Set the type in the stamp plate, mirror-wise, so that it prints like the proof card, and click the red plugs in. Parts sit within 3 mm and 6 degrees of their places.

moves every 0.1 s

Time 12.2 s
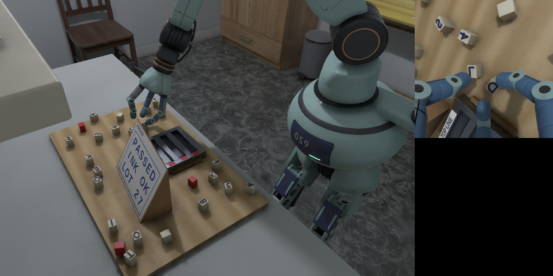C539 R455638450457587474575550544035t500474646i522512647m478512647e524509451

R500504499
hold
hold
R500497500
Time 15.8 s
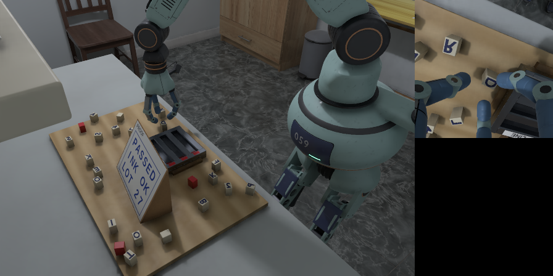C539 R468639454500600500545500411036t500474646i522513647m478513647e523510445

hold
R500500500
hold
hold
hold
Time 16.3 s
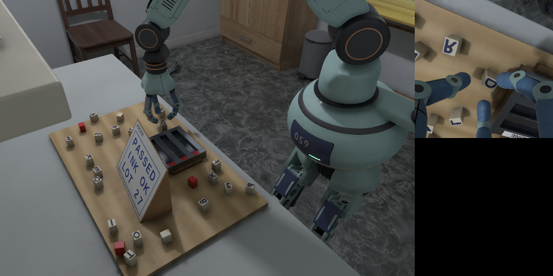C539 R468640454500600500546500411036t500474646i522513647m478513647e523510445

R501505501500501499500
R501511501
R500512501
R500510500
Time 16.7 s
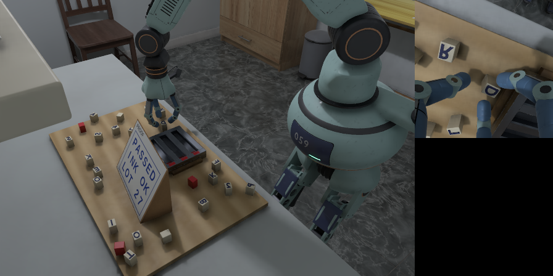C539 R468644454501600500545500411036t500474646i522513647m478513647e521513445

R501506500
hold
R500500500
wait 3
Rt500511500i490494500m510494500
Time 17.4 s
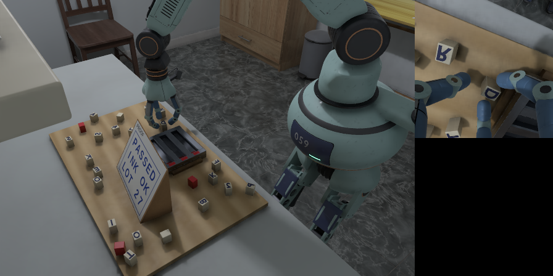C539 R468645454500600500545500411036t500474646i522513647m478513647e520513445

hold
Rt500512500i489494500m511494500
Rt500501500i497498499m503498499
Rt500502498i494497496m506497496
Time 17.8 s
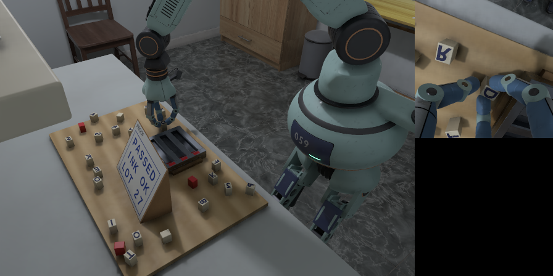C539 R468644454500600500545500411015t500486646i514508648m485508648e520513445

Rt500505496i489495493m511495493
Rt500508496i487494493m513494493
hold
Rt500503499i488496494m512496494
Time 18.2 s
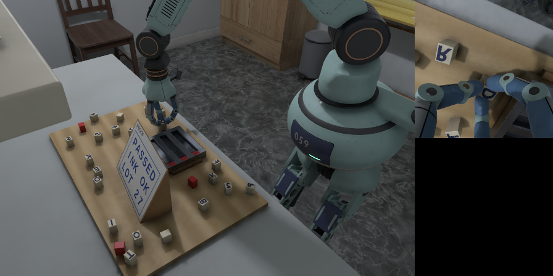C539 R468645454500600500545500411010t500490643i513505645m486505645e520513445

hold
hold
hold
R500499500
R500498500
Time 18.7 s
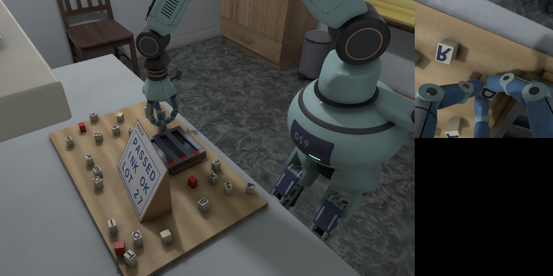C539 R468644454500600500545500411010t500489644i513505645m486505645e520513445

R500494500500503501500
R499488501500507501500
R498488502499514501500
R496492503498523500500
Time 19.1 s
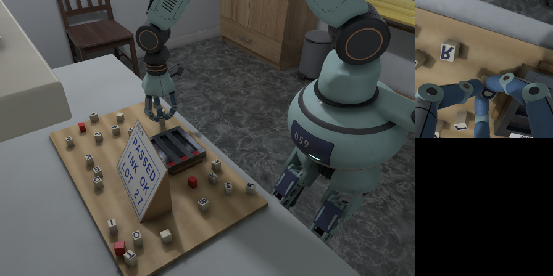C539 R468640455499600500534500406010t500489644i513505645m486505645e523511445

R495496503498530500500m513497494
R495498504498536500500i488497494
R495500505498537500500
R495501505498536500500
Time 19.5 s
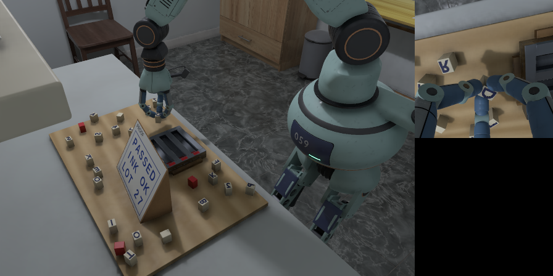C539 R466639456498600497483497401010t500489644i513505645m486505645e522511447

R495503504498533500500
R496505503498527500500
R497508502499520500500
R498511502499514500500
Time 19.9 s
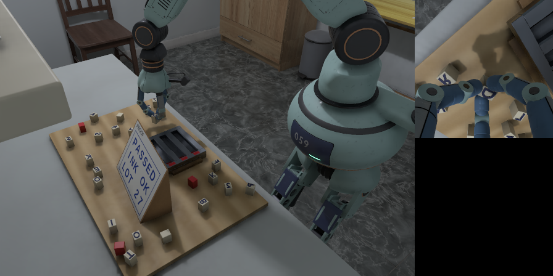C539 R464642458497600496444495417010t500489644i513505645m486505645e521513448

R499512501500508501500
R499508501500503501500
R500503500
Rm513498494
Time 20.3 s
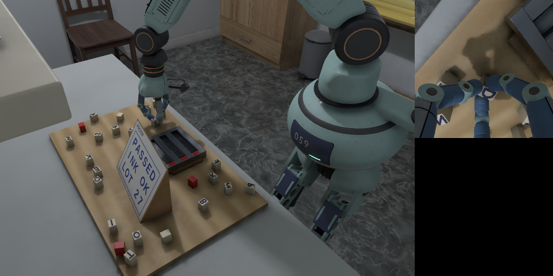C539 R463645458496600496438494422010t500489644i513505645m486505645e519515449

hold
Ri487498494
hold
Rt500501499i493499497m506499497
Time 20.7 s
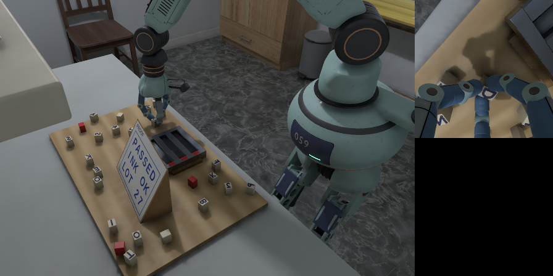C539 R463645458496600496438494421010t500489644i513505645m487505645e519515449

Rt500499500i500499500m501500500
Rt500498500i502501500m498501500
Rt500496500i504502500m497502500
Rt500490501i507506500m493505500
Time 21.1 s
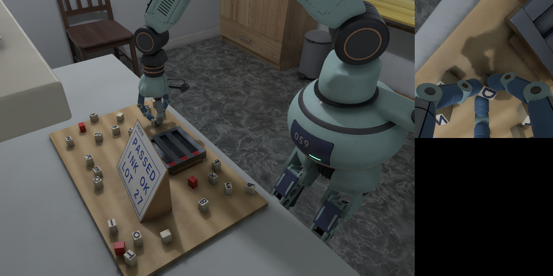C539 R463645458496600496438494421015t500487644i516506646m484506646e519515449

Rt500489502i507507500m493507500
Rt500491503i505505501m495505501
Rt500495502i502503501m497503501
R500498500t500497501
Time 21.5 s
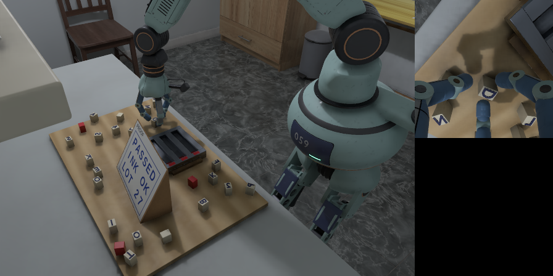C539 R463645458496600496438494421033t500476646i522512646m478512646e519515449

R500493500
R500490500501497500500m500501500
R500490500503492501500
R500492499505484502500
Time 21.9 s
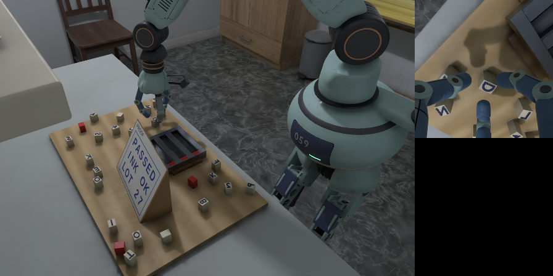C539 R463642458496600497443495418035t500475646i522512647m478513647e521513448

R500494498507476503500
R500496498509470503500
R499496498511465502500
R499496498513463501500
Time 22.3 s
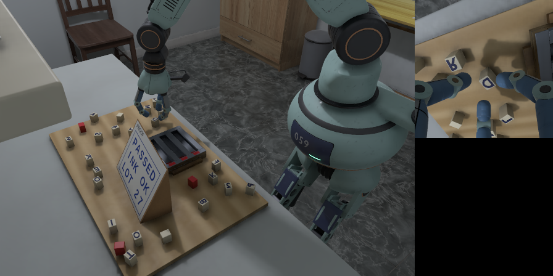C539 R463639458490599507483506402035t500475646i522512647m478513647e523510445

R499497498514462500500
R500498498515463499500
R500498498515464498500
R500498497514467497500
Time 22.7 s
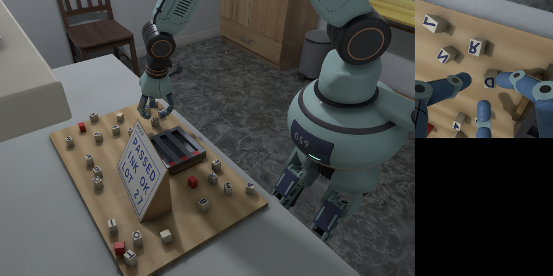C539 R463638457483596521539526412035t500475646i522512647m478513647e525508440

R499499498512472497500
R500500499511477497500
R500501500509483497500
R500503499506488498500
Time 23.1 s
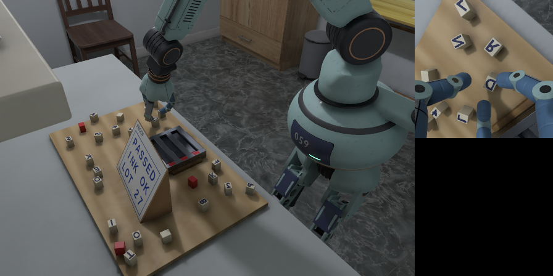C539 R462638457478593530569536437035t500475646i522512647m478513647e525508437

R500505500503493499500
R500504500502497500500
hold
hold
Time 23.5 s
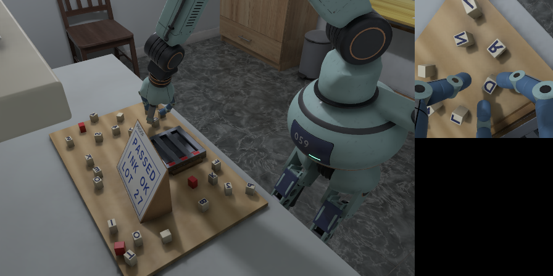C539 R462639457477592532573538443035t500475646i522512647m478513647e525509436

hold
R498502502499498499500
R496505504499497499500
R497508503
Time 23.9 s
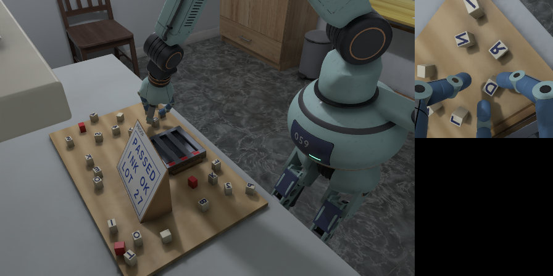C539 R462640458477592530575537445035t500475646i522512647m478513647e524510437

R498509501500499500500
R499508500
R500506500
hold
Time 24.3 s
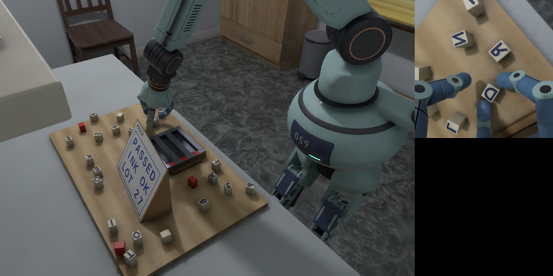C539 R461644458477592530575537445035t500475646i522512647m478513647e522512437

hold
hold
Ri497499501m503498501
hold
Ri497498501
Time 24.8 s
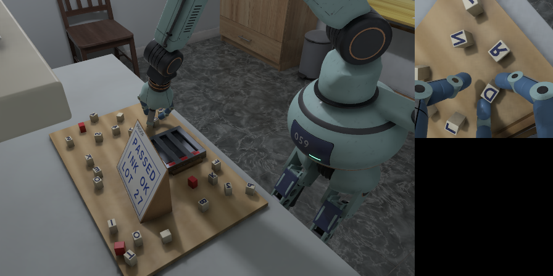C539 R461644458477592530575537445033t500475646i521512647m479512647e522513437

Ri496498499m504498499
Ri495497499m505497499
hold
hold
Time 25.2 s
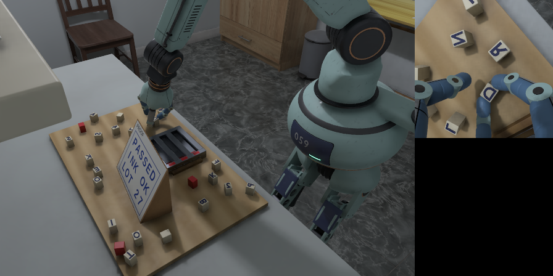C539 R461644458477592530575537445027t500475646i517509647m483509647e522513437

Ri496498499m504498499
Ri494498498m506499498
hold
Ri493499498m507500498
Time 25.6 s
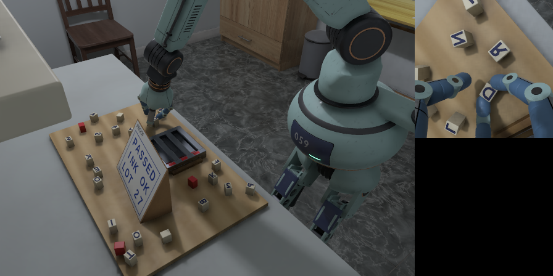C539 R461644458477592530575537445025t500475646i516508647m484509647e522513437

Rm508500498
Ri492500497m508501497
R500499500
R500496500499500501500
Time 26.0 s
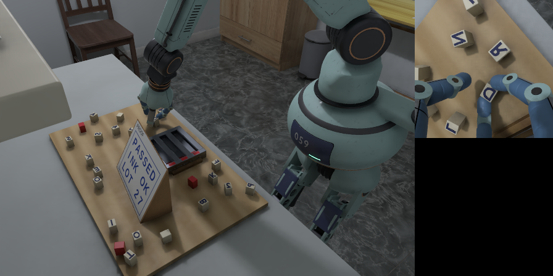C539 R461644458476592530575537445026t500475646i516509647m484510647e522512437

R500492498497506502500
R500489496494513503500
R500489493491521504500
R501491491488529504500
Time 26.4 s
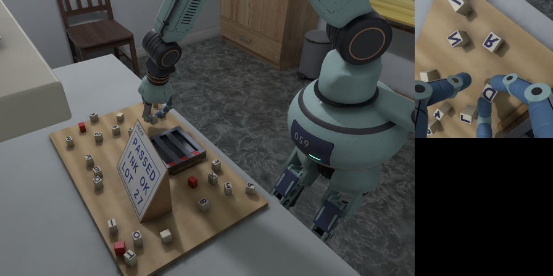C539 R461639455478594526557534425026t500475646i515509647m484510647e524509437

R501494489485536504500
R501494488484541504500
R501495488484542503500
R501496488485543501500
